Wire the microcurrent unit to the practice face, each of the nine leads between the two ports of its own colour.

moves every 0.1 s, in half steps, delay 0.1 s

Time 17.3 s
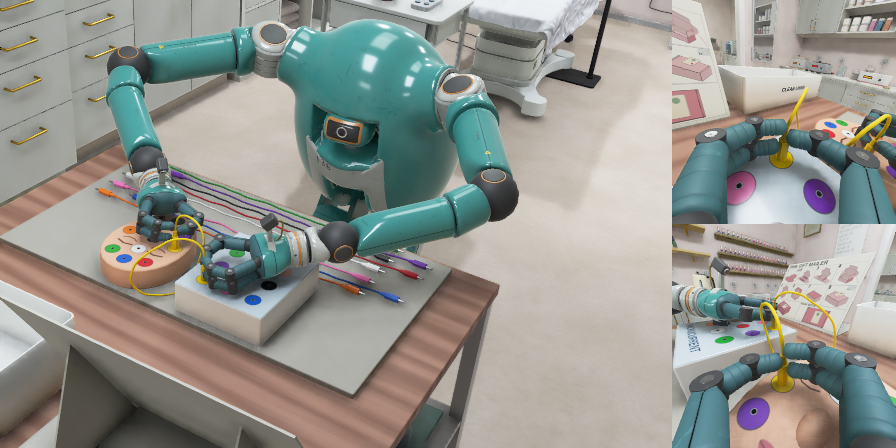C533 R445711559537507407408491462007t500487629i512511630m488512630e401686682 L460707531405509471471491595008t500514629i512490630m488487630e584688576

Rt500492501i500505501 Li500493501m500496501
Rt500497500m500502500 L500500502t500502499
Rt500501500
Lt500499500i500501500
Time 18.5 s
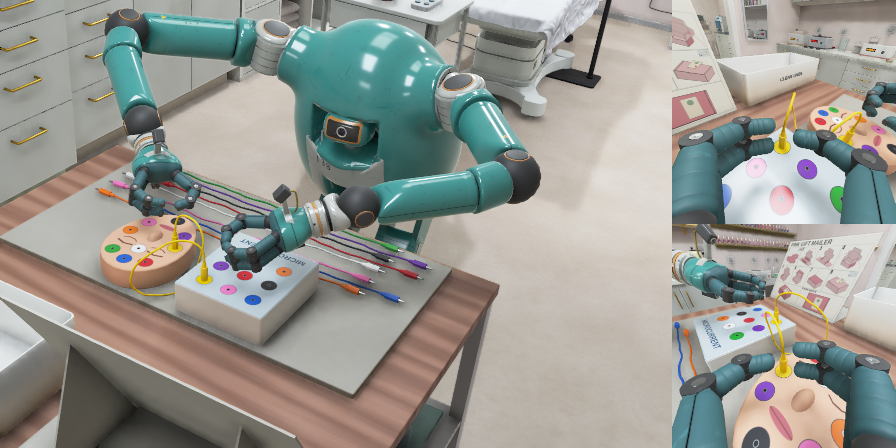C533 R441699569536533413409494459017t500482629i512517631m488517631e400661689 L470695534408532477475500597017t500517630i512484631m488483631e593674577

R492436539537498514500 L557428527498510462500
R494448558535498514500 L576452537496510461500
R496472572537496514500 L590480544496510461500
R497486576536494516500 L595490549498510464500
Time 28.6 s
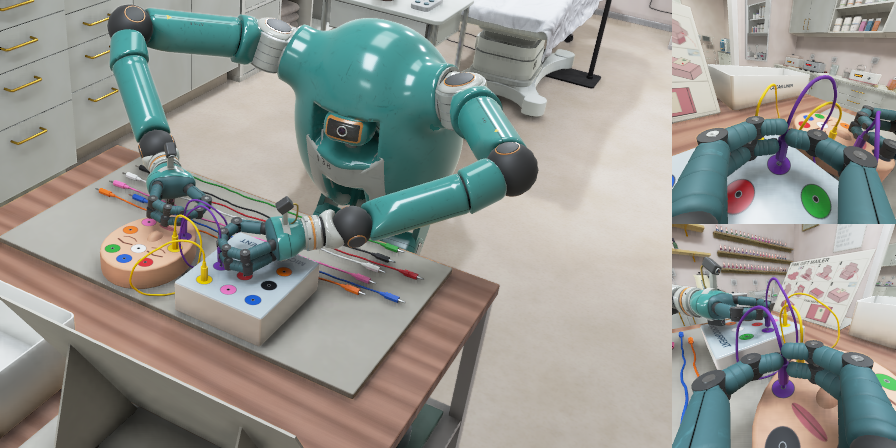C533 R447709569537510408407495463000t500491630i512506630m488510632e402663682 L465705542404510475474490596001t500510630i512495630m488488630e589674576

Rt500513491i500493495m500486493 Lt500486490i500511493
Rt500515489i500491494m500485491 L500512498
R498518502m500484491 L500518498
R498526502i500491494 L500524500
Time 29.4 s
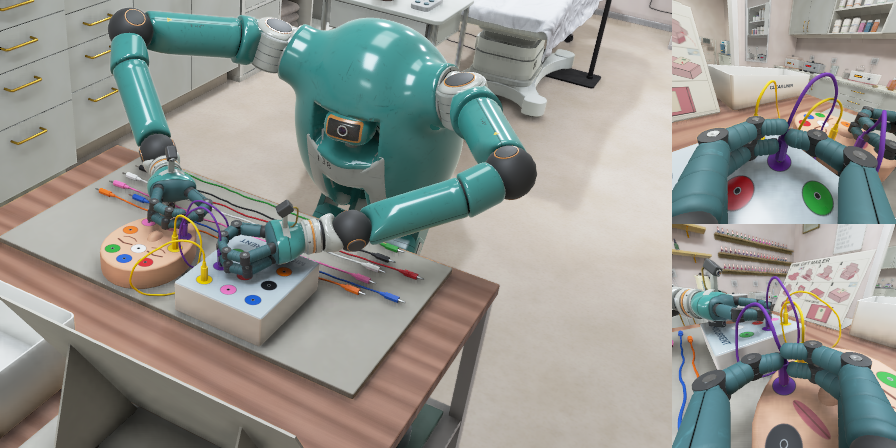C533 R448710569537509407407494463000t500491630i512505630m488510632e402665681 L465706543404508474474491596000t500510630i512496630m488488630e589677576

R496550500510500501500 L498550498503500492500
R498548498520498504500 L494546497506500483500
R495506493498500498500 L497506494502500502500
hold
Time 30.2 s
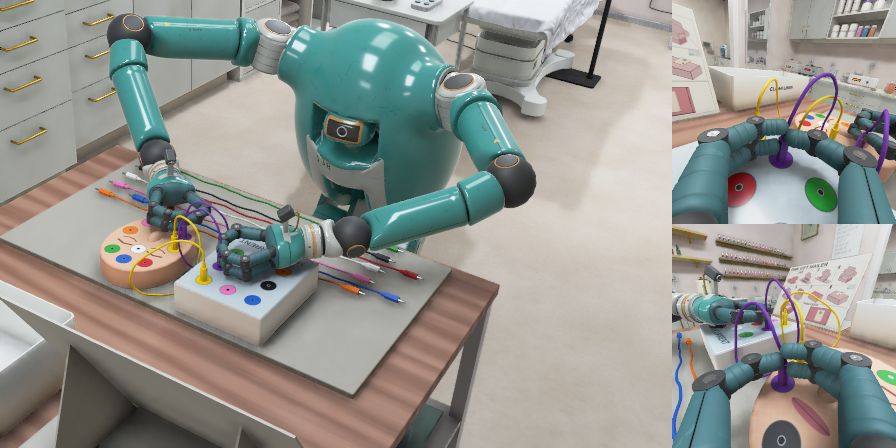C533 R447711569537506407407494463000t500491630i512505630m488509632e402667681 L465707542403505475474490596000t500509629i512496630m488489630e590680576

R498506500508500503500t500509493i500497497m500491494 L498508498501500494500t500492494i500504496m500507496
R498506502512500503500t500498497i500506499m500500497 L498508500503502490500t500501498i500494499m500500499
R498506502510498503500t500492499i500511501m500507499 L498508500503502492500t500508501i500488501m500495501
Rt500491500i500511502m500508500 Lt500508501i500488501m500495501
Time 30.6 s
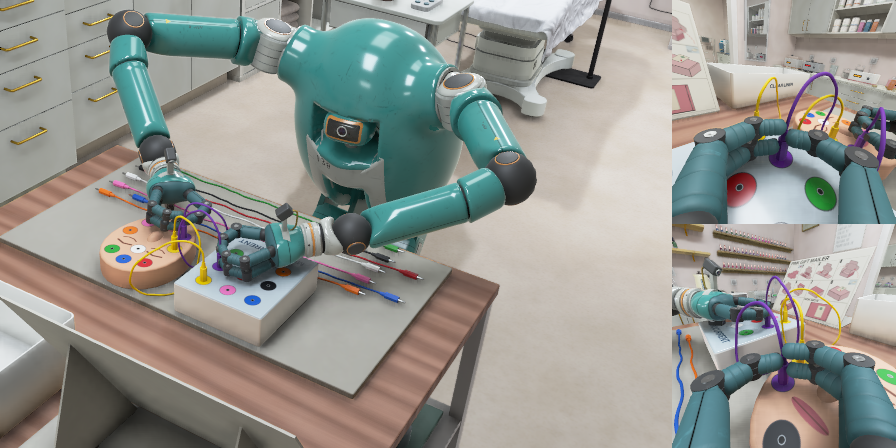C533 R447711569537511408407495463002t500489629i512508629m488510630e402666682 L465707542404509475475490596003t500511629i512493629m488488630e590679576

Rt500492501 Lt500508501m500495501
Rt500494501i500503500m500503500 Lt500504500i500497500
R500500502t500499500i500501500 L502500500t500501500m500499500
R497498512502500502500t500501500 L512498503500500498500t500499500
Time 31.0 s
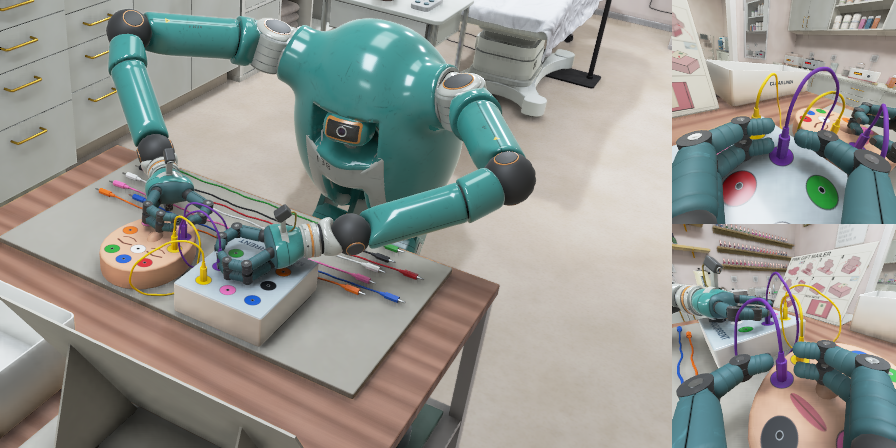C533 R447712569537512408408495462019t500481629i512517631m488517631e402665682 L465708542404510476475490596019t500519630i512483630m488483631e590679576

R492494521506500505500 L522494504499502492500
R489482529511498509500e496464532 L529482507498506486500
R488470531517496514500 L535472510498510478500
R491452529524494519500 L531454508499512472500
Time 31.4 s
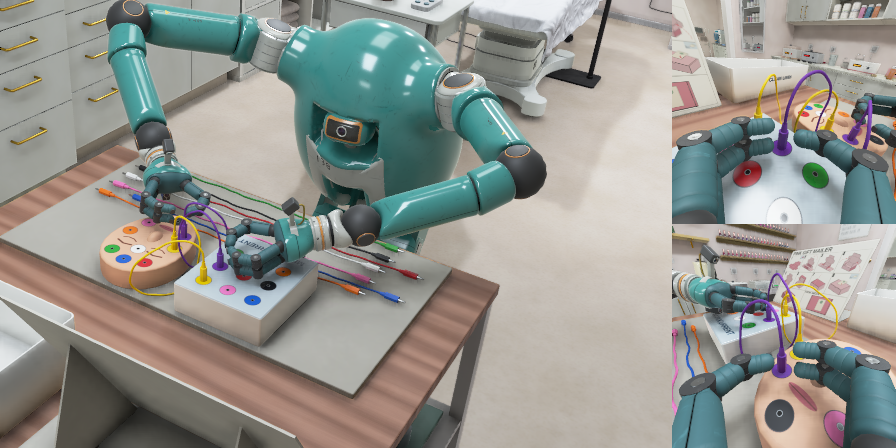C533 R445709574537519409408492461018t500482629i512517631m488517630e401661687 L470705543404517478477493597018t500518630i512483630m488483631e594675577

R491438525528494521500 L528440505498514466500e523490507
R492428521528494523500 L525430507498514464500e502468502
R489432523530494523500 L527432509498514464500e492454501
R478448534530494523500 L537448512498514464500e499448506
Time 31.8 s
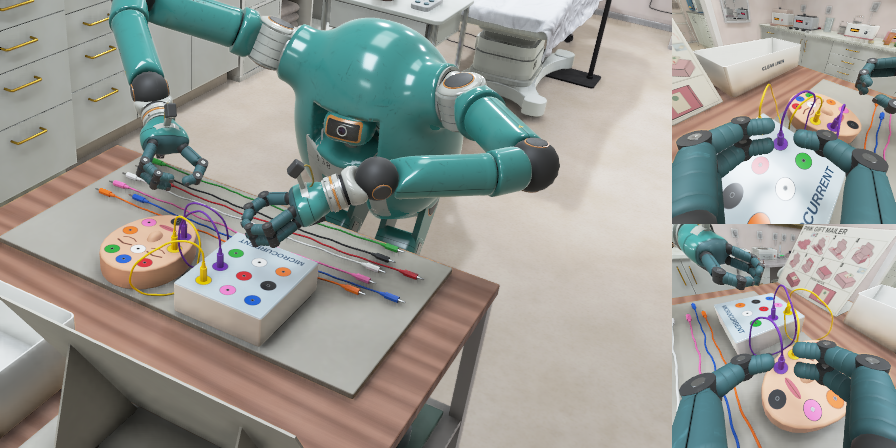C533 R443696580536543417412486455018t500482629i512517631m488517630e401650696 L476693545410541487486499599018t500518630i512483630m488483631e599672578

R469458545530492523500 L549456516498514464500e505450509
R464476552530492521500 L558476521498514462500
R458492554530494521500 L564492521498512462500
R456500551530494521500 L564500521498512464500
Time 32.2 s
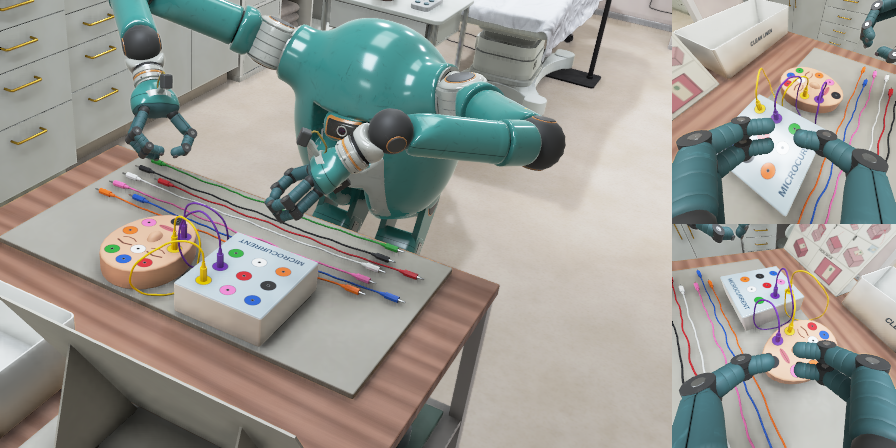C533 R434689592529568432418482446018t500482629i512517631m488517630e402646704 L489685549425566495497504600018t500518630i512483630m488483631e600660580

R456506551530492521500 L562510521498512464500
R458514552530492521500 L558520521498510462500
R458520550530494521500 L554530520498510462500
R460528548530494521500 L552536518498510462500
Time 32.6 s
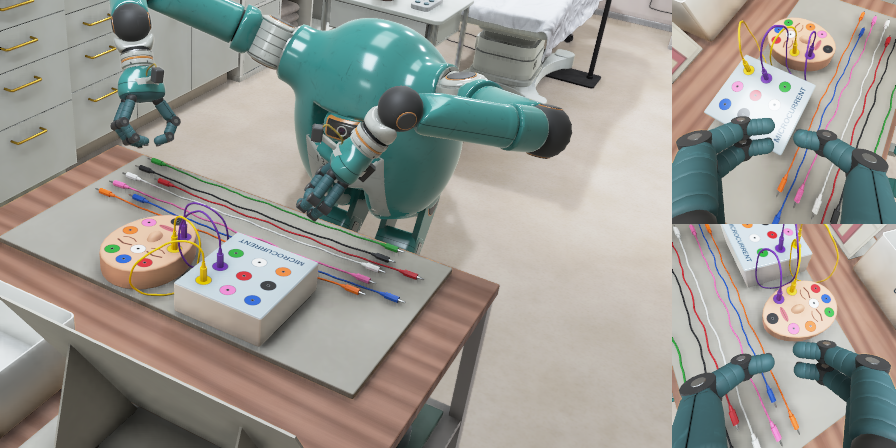C533 R425691603520585451424482438018t500482629i512517631m488517630e402645706 L503689554446584500507505600018t500518630i512483630m488483631e602656582

R463536544530492521500 L548544518496510461500
R465542542532492520500e506490487 L544548517494510461500
R467544543532494520500 L543552515494508461500
R469544539530494519500 L539552512494508463500
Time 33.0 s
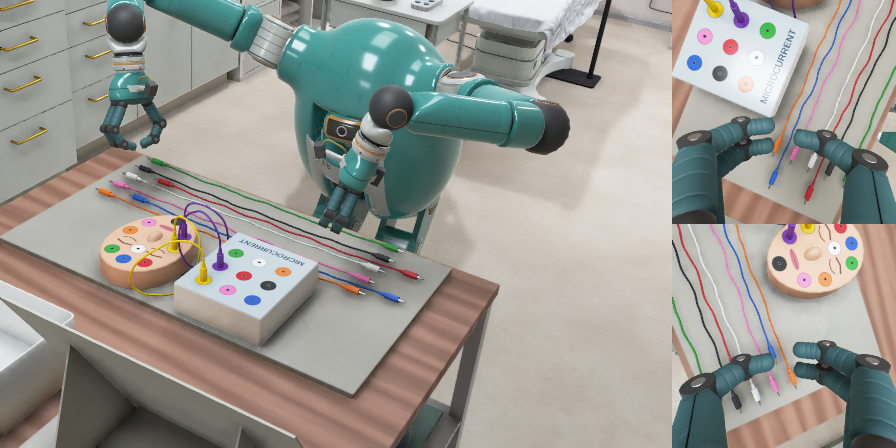C533 R417699612511595470430486431018t500482629i512517631m488517630e402644705 L512698557469595500515505599018t500518630i512483630m488483631e600655582

R471550539530494519500 L537554512492508463500e482492498
R474554537530494523500 L535556514490506463500e480498496
R476552536528494523500 L533554514488506466500e483506494
R481542528522496521500 L527546509489506473500e481506494
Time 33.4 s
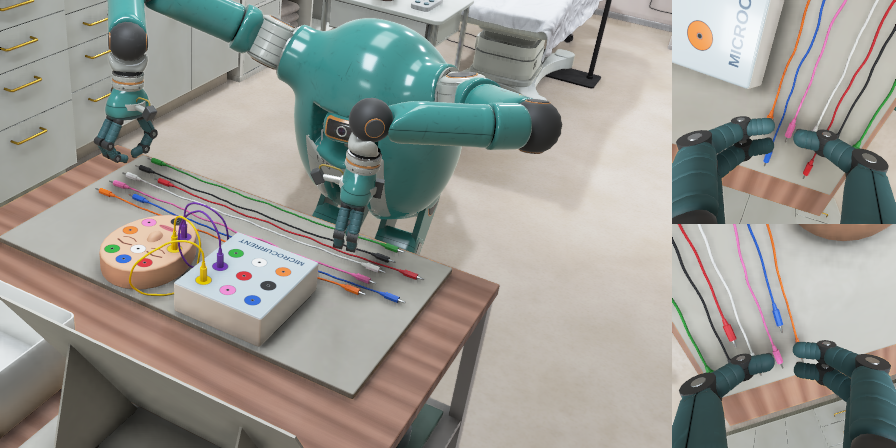C533 R410711622494600494435491424018t500482629i512517631m488517630e403644700 L522712561499600493523507597018t500518630i512483630m488483631e596655581

R486534521516498516500 L521536506492504479500e484502496
R493518511 L509518505
hold
L500498500500500500500
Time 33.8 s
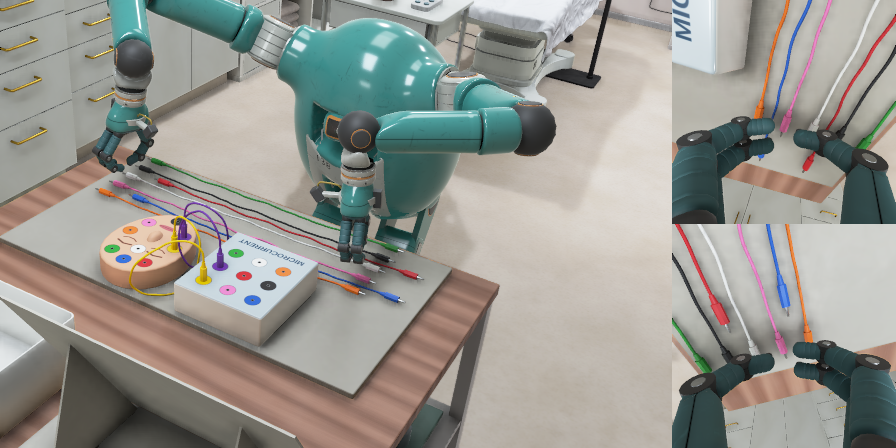C533 R408715626487599501437492423018t500482629i512517631m488517630e404644698 L525717562508599489525508596018t500518630i512483630m488483631e594655580

hold
R500504500 L500506500
R502520500 L500522500500502500500
R504538502 L500538500500504500500
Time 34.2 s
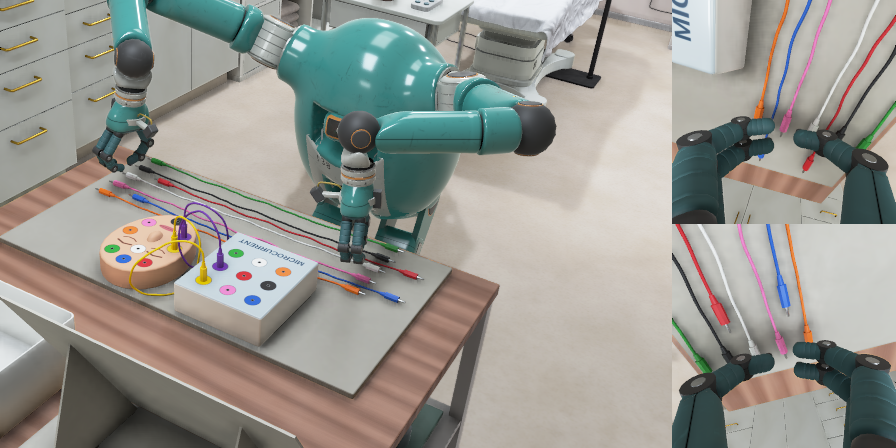C533 R408716626487599501437492423018t500482629i512517631m488517630e403644698 L525718561508599489525508596018t500518630i512483630m488483631e594656580

R504546502 L500544498500506500500
R502544500 L500544498500506500500
R502538500 L500538500500506500500
R500532500 L500532500
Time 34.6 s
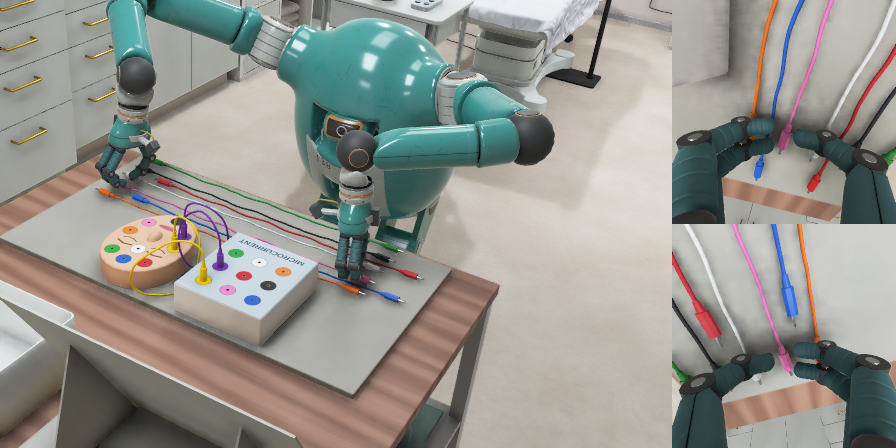C533 R409725626487599501437492423018t500482629i512517631m488517630e403647696 L525727561508599489529508595018t500518630i512483630m488483631e594660579

R498522500 L500524500500502500500
R500516500 L500516502m500501500
L500516502i500500501
Rt500500501i500499500m500499500 Li500499502m500501500
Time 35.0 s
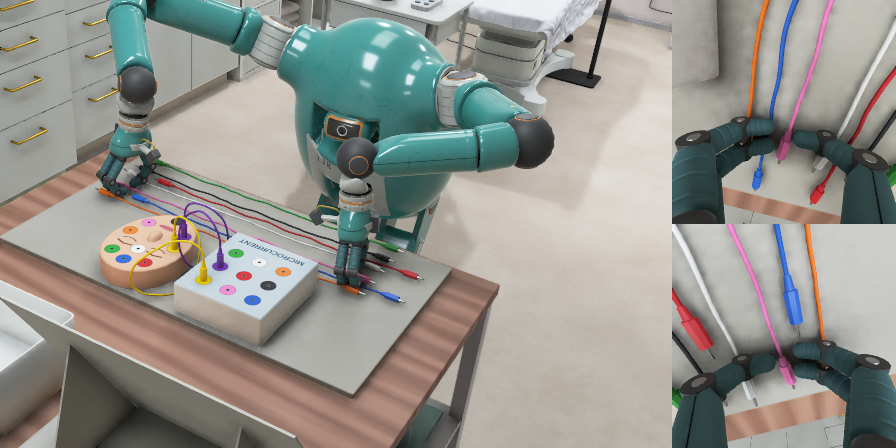C533 R409729626487599500437492423016t500483628i512517631m488517630e402649695 L525729561507599488530509595017t500518629i512483629m488483631e594661579

Rt500504501i500495500m500495500 Lt500496501i500499501m500505500
hold
Ri500495500m500495500 Lm500505500
Rt500503501i500495500m500501500 Lt500497501i500499501m500505500
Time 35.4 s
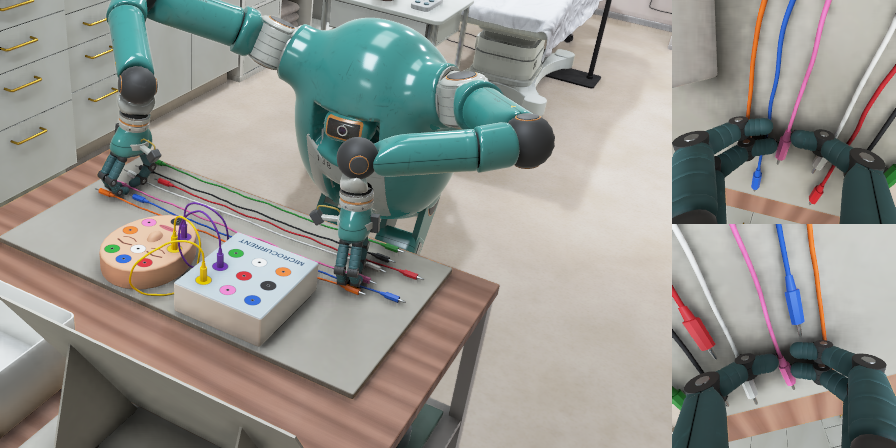C533 R409729626487599500437492423010t500486629i512513630m488513630e402649695 L525730562507599488530509595014t500515629i512481629m488487631e594661579

Ri500495500m500501500 Li500499501m500505500
Rt500503501i500495500 Lt500497501m500501500
Rt500503501i500495500 Lm500499500
Rt500503500i500495500 Lt500499499i500501500m500503498
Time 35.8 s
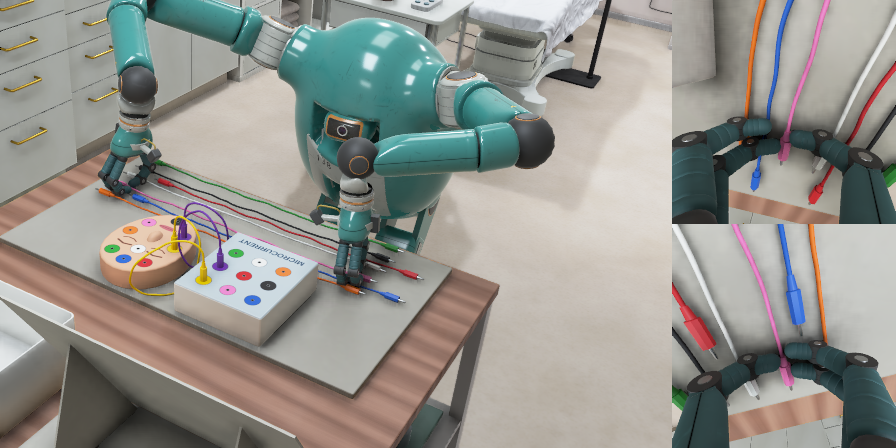C533 R409729626487599500437492423006t500488629i512508630m488514631e402649695 L525730562507599489531509595012t500514629i512480629m488489631e594661579

Rt500501500i500495500 Lt500496497i500505499m500507497
Rt500498500 Lt500492495i500508498m500510495
Ri500495501
hold
